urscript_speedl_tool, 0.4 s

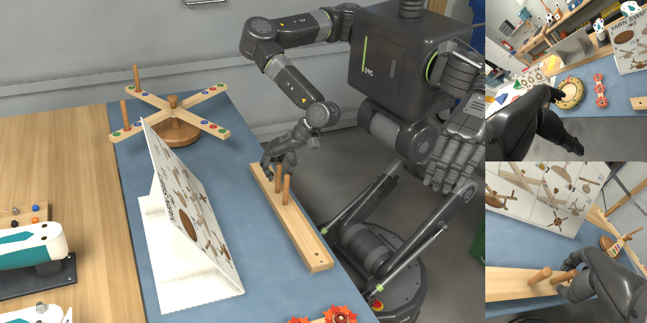R 103 769 1024, 0 100 0, -99 0 16, 28, tips 15 25 125, 24 68 126, 6 68 125, -10 40 66, -21 40 59. L 362 469 651, -1 100 0, 70 0 71, 96, tips 15 12 123, 21 -106 124, 4 -106 125, -13 -107 122, -28 -104 102. Base. Camera 852, 0 58 82, 100 0 0

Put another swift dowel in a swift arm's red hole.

speedl(in_tool([0.000, 0.000, 0.000, 0.00, 0.00, 0.00]), a=5) # right
rq_move(220) # right
set_thumb([0.000, 0.021, 0.000]) # right
set_index([0.000, -0.021, 0.000]) # right
set_middle([0.000, -0.020, 0.000]) # right
set_ring([0.000, 0.000, 0.000]) # right
set_little([0.000, 0.000, 0.000]) # right
speedl(in_tool([0.000, 0.000, 0.000, 0.00, 0.00, 0.00]), a=5) # left
rq_move(0) # left
set_thumb([0.000, 0.000, 0.000]) # left
set_index([0.000, 0.000, 0.000]) # left
set_middle([0.000, 0.000, 0.000]) # left
set_ring([0.000, 0.000, 0.000]) # left
set_little([0.000, 0.000, 0.000]) # left
set_base([0.000, 0.000, 0.000])
